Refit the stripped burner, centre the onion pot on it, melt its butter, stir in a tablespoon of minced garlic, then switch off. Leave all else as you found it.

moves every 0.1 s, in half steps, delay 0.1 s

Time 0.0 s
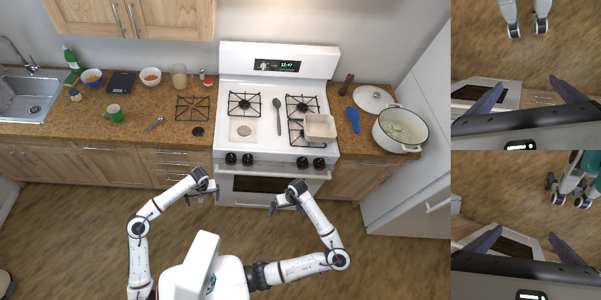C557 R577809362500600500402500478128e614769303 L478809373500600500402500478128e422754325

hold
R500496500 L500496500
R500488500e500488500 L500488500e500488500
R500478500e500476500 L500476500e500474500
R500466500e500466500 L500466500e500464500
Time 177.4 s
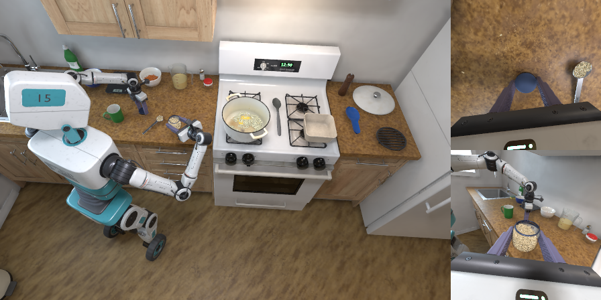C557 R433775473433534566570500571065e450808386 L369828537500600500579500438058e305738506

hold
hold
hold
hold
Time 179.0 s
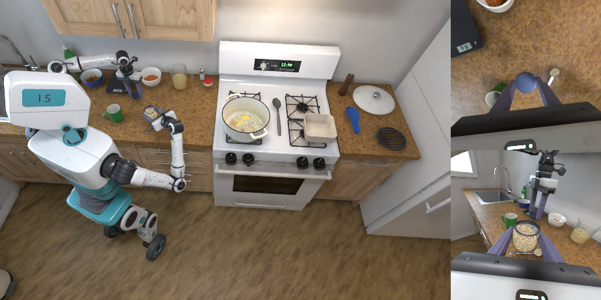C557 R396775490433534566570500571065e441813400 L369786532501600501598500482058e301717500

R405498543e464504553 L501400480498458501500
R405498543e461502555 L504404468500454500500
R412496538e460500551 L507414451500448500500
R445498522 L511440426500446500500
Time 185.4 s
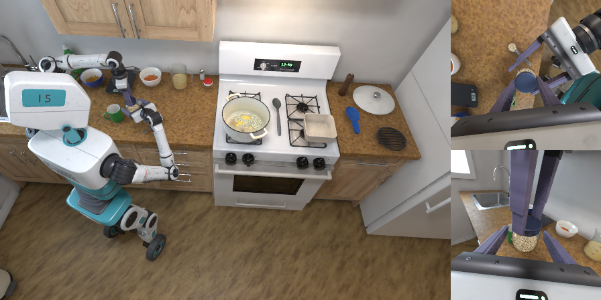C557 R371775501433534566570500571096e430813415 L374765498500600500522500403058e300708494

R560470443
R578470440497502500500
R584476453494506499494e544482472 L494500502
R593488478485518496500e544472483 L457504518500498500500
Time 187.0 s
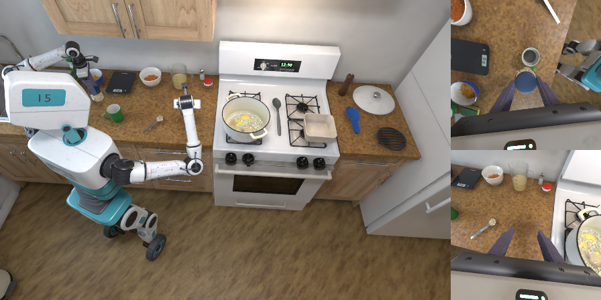C557 R453772496491578562600506506065e466775405 L316771523501600500529500404058e249722493

R599504508479530491500e505444521 L406514544498496501500
R562502505487518492500e502464513 L408520546
R518500502495506496500e501486504 L409526545501498502500
Re500498503 L414532534
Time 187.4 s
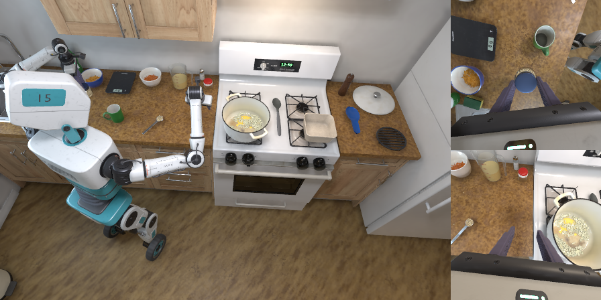C557 R473772498507587549599501486060e467763408 L295775533501600499530499405058e238729489

L417540525
L422560531
L425580546
L426574572
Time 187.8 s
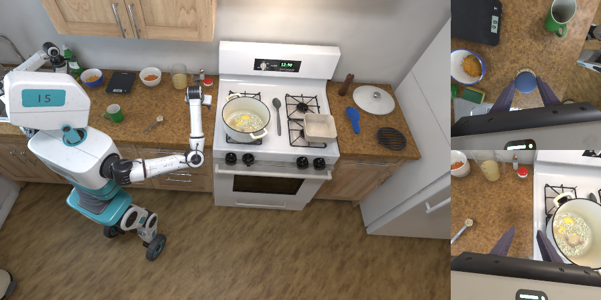C557 R473772498508587549599500485060e467763408 L274787541500600500531500405058e230737484

L428556588
L431534579
L437524560e521494519
L458542537
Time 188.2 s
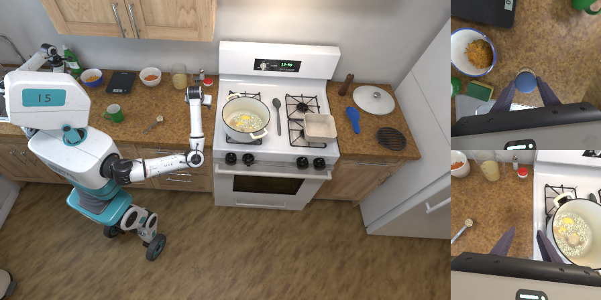C557 R473772498508587549599500485060e467763408 L258799558501600499531499405058e233740487

L479564519
L493562507
L500544503
L503522500
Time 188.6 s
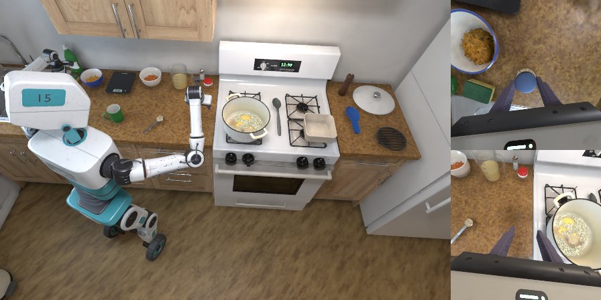C557 R472772498508587549599500485060e467763408 L253812562500600500531500405058e234743489

L502510499500498500523
hold
hold
hold
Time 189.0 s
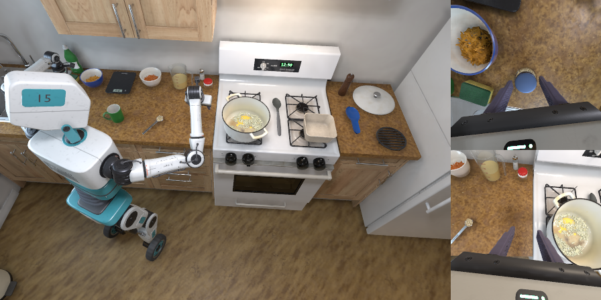C557 R473772498508587549599500485060e467763408 L253814562500600500532500405073e234744489

hold
hold
L504456499
L513418494
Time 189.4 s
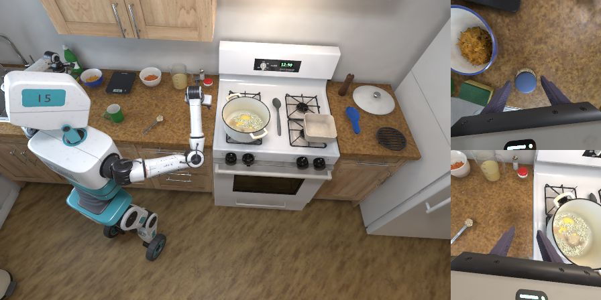C557 R472772498508587549599500485060e467763408 L253813562500600500532500405081e234744489

L539424479
L567450467
L583472461e502486499
L589484456e504484499
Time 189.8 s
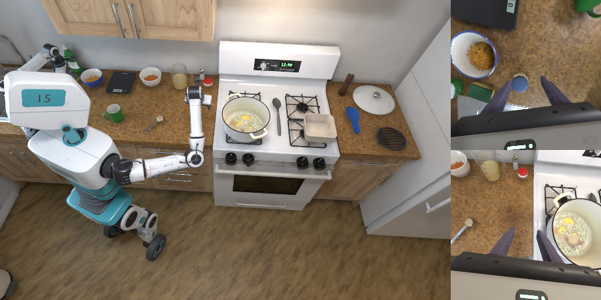C557 R472772498508587549599500485060e467763408 L264798557500600501532501405081e234740488

L590486454
L590482451
L591480455
L590484461499500498497
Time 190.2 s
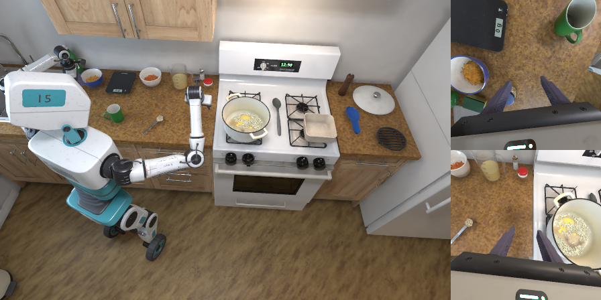C557 R472772498508587549599500485060e467763408 L284795546499600501532501405081e235737489

L591492460501498494500
L593500458504494492500e517486510
L593504458508488487500e512488506
L594508460510484483494e508494504
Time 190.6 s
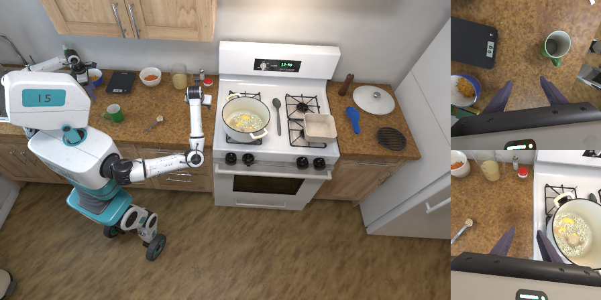C557 R472772498508587549599500485060e467763408 L305793537503600503535502406078e241733492

L594514460511484480500e512496506
L594518463512484482496
L594518463512484482500
L594518460511484480497
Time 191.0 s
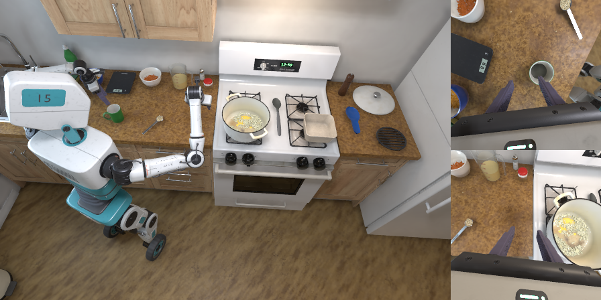C557 R472772498508587549599500485060e467763408 L326797528515598513547505412068e244732494

L593518461511484480500
L591518462512484482496
L593518461512482482500e559484524
L593518461512482482497e571482523
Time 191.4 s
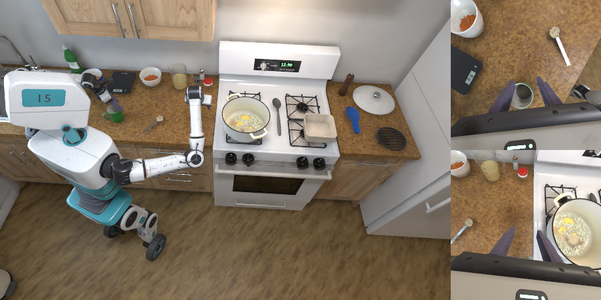C557 R472772498508587549599500485060e467763408 L346801519525594525558505419061e253731499

L591518462512484482500e578488523
L591518462510484483496e588494524
L591516462511482480500e602500519
L591516462512482482497e604504515
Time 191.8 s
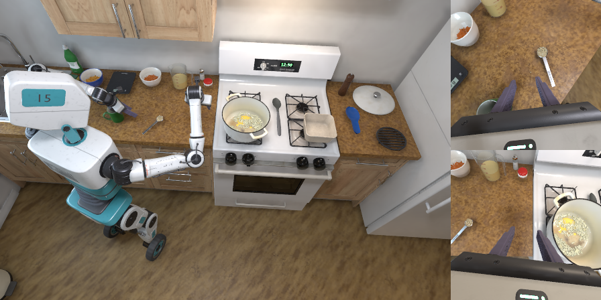C557 R472772498508587549599500485060e467763408 L364804512532588535567504426054e271727504

L590516461512484482500e612512506
L585516464510484483500e608516500
L553508477506490488500
L517502493
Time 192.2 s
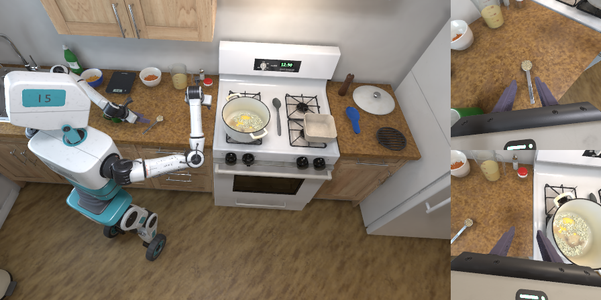C557 R473772498508587549599500485060e467763408 L386808502538579547577501436051e296730505

hold
hold
hold
hold
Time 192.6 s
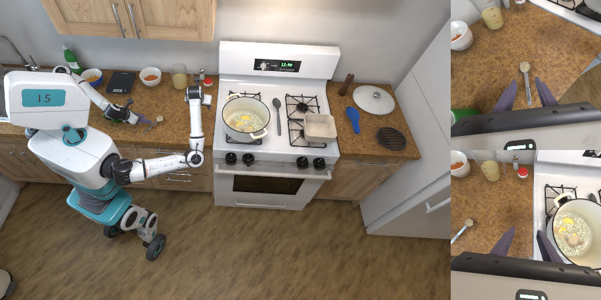C557 R472772498508587549599500485060e467763408 L386808502539579548578500437051e299730505

L501526504510500493490
L502552506517500486484
L503560505517502486500
L504554502514502488500
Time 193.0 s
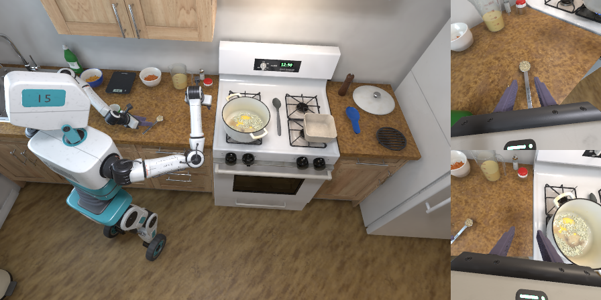C557 R472772498508587549599500485060e467763408 L386814503543573553578500437047e300735506

L502546499510500493500e523536501
L502538499
L500524500
L498510501
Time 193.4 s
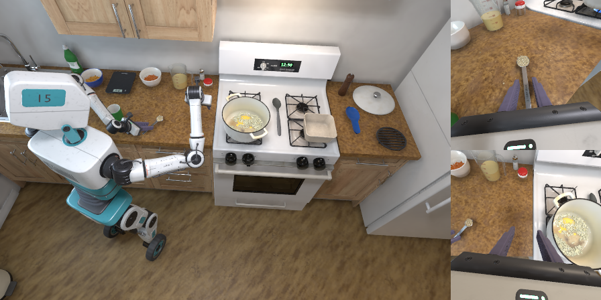C557 R473772498508587549599500485060e467763408 L387825503547567558577500436035e304744507

L498504501
hold
L500500500
L500500500500500500466
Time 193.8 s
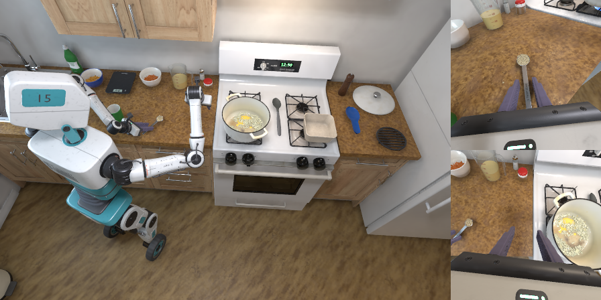C557 R472772498508587549599500485060e467763408 L387826503547567558577500436035e305745507

hold
hold
hold
hold
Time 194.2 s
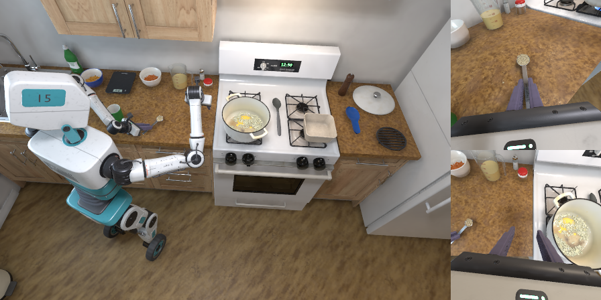C557 R472772498508587549599500485060e467763408 L387826503547567558577500436013e305745507

hold
hold
hold
L500464500
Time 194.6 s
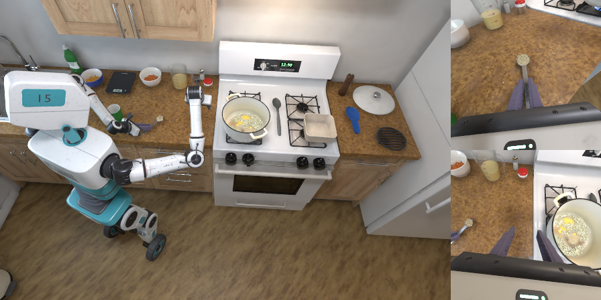C557 R472772498508587549599500485060e467763408 L387826503547567558577500436013e305745507

L500428500e483448497
L500414500e479440495
L499416498e475442493
L493418500e470446492
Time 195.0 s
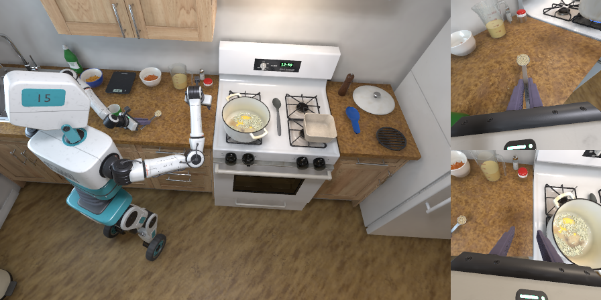C557 R472772498508587549599500485060e467763408 L387813503547567557577500436013e301737507

L484420502500500500500e461448491
L472418502497500502500e447446488
L462418502493500505500e435448485
L450420501492500506500
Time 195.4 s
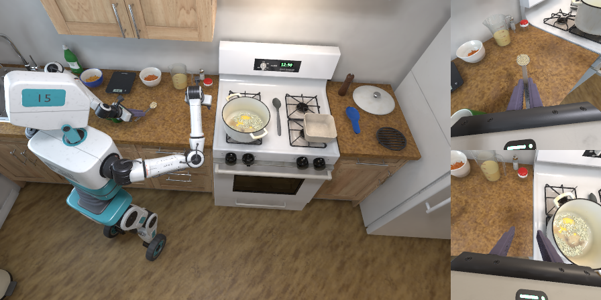C557 R472772498507587549599500485060e467763408 L382793503546569556577500436013e292725504

L441424503493500507500
L436426504493500507500
L440432501493500507500
L462460502495500503500
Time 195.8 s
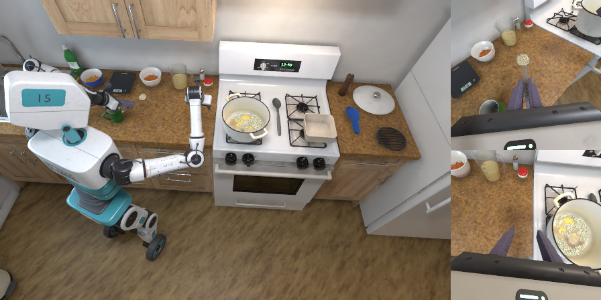C557 R472772498507587549599500485060e467763408 L371778504544573552577500436013e274717500

L488488504
L501500502
hold
hold
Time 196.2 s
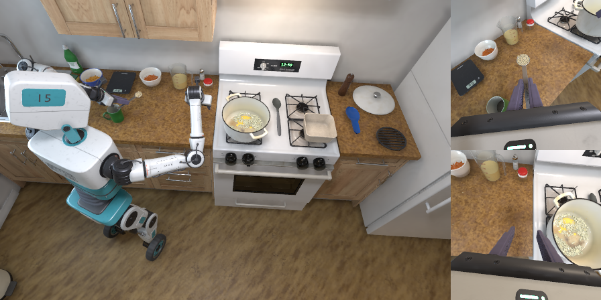C557 R473772498508587549599500485060e467763408 L366773504542575550577500436013e268716498

hold
B497500497
B490500489
B480500477
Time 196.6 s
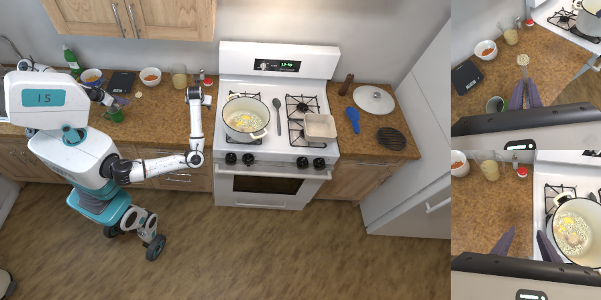C557 R473773496508587549599500484060e467763407 L366773503543575550576500435013e268716498

R501496494 B470501464
B460502453
R501498494 L500498497 B452503444
B446503437
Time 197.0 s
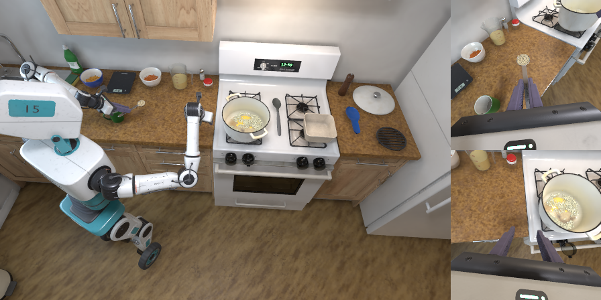C557 R477772466514587548596500473060e462763382 L372773486548575544568500427013e273716493

B442503431
B439504427
B437505426
R497498500500502500500 L499500498 B437505426
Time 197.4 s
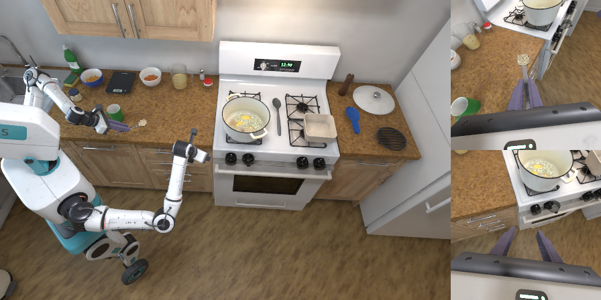C557 R476772410524587544588500452060e443763334 L378773452557575533550500414013e282716482

B440504428
R500500500500500500500 B444504432
R502502503 B449503439
L500500503 B455502447
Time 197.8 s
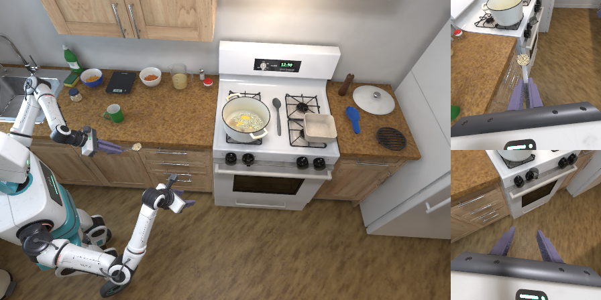C557 R464772362532586539577500436060e413763288 L376773422562575522533500406013e289716468

B464501457
L501500504 B473501468
R503504505 B483501479
R502502506 B493500491
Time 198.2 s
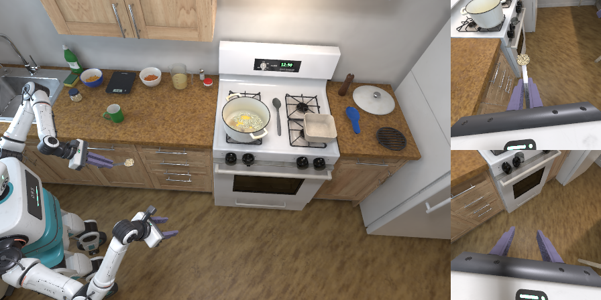C557 R449772328537586534567500425060e389763263 L370772401565575512519500402013e291716459

B503500496
L502502503 B511500493
B519500485
R501502502 B526499478
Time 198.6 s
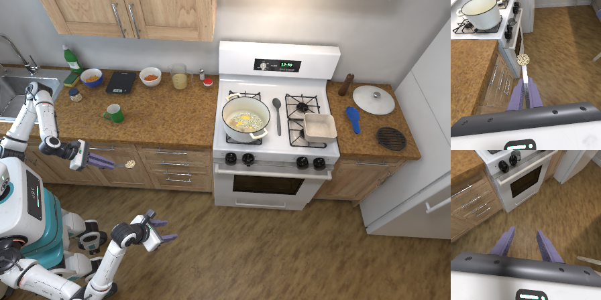C557 R449772326538587533565500424060e387763261 L372772400565575511517500401013e294716459

R502502499 L503500498 B533499472
Le499492496 B540498466
B547498461
B552498457
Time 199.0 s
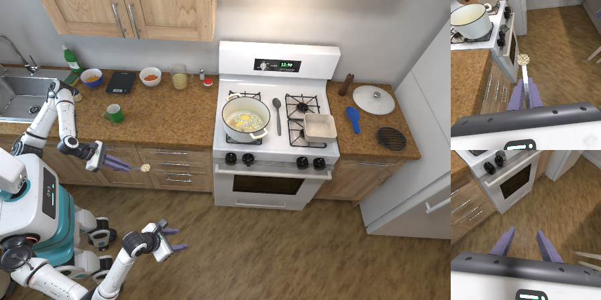C557 R461772317541587529558500419060e394763257 L391772397566575505508500400013e318715463

R502502499 B557498453
B561497449
B565497446
B567497444
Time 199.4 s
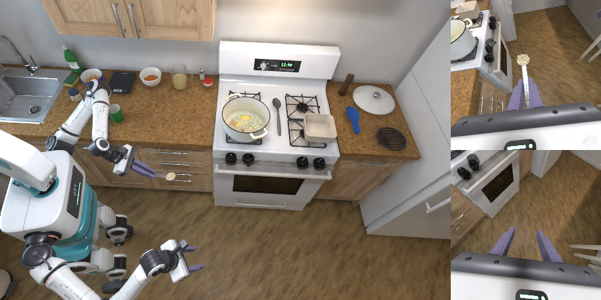C557 R480772300544587523546500411060e404763250 L422772389566575496494500400013e359715465

B568496443
B569496443
B569496443
B567496444
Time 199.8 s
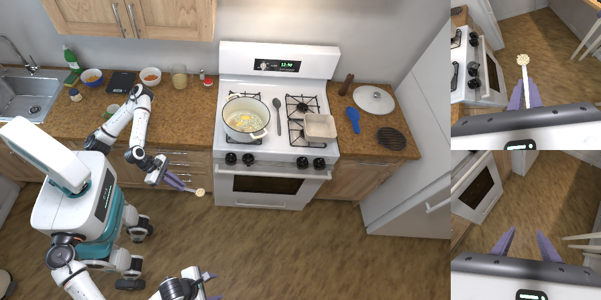C557 R499772275548587515530500405060e416763240 L458772374564575484476500403013e409715459

L499500498 B565497446
B562497448
B558497451
B554498455
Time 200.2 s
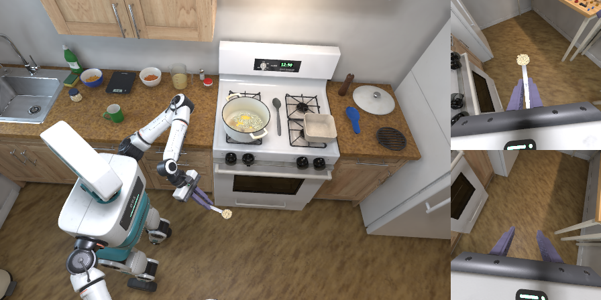C557 R514772245550587506511500401060e425763228 L492773350560575472458500409013e455715445

B549499460
B542499465
B535499471
L498498501 B528499477
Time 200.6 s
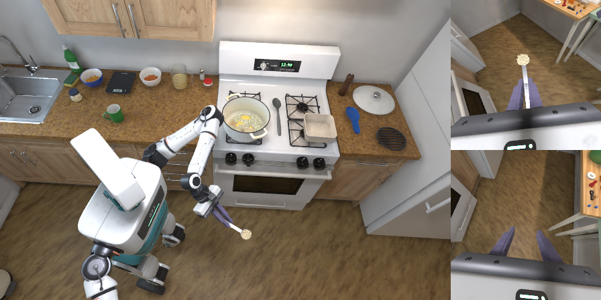C557 R521772225550587500499500400060e430763218 L511773332556575466448500415013e488715429

R498498501 B521499483
R502498503 B513500489
L497498502 B506500495
B502500502
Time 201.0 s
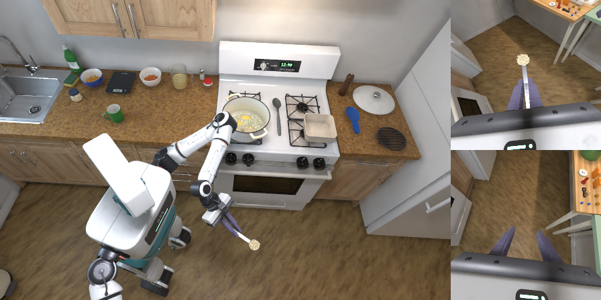C557 R523773217550587498495500400060e433763214 L519773324554575463444500417013e502715421

L498498501 B502500509
B505500515
B508500521
B510501528
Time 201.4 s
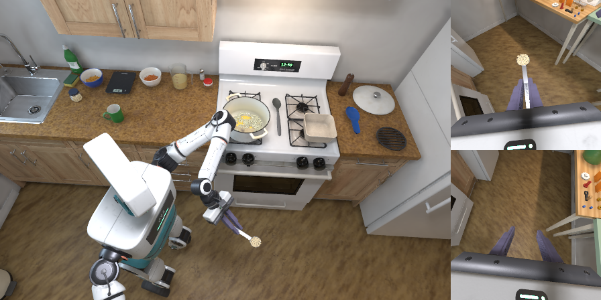C557 R528772221550587499498500400060e437763214 L520772327556575465447500415013e501715423

R501500502 L501500502 B511501534
B513500540
R501500502 B515500546
L500500500 B517501551
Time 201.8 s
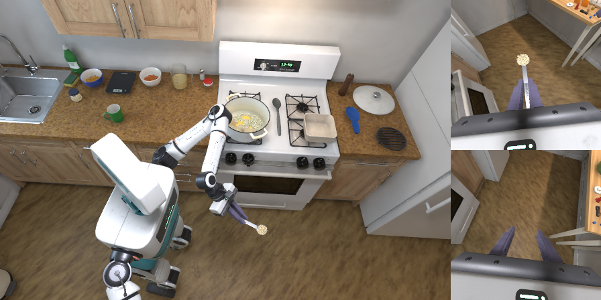C557 R547772234550587505509500400060e455763216 L526772339559575471457500410013e497715431

R501500502500498500500 B519501555
B520501560
B521501565
B522502569
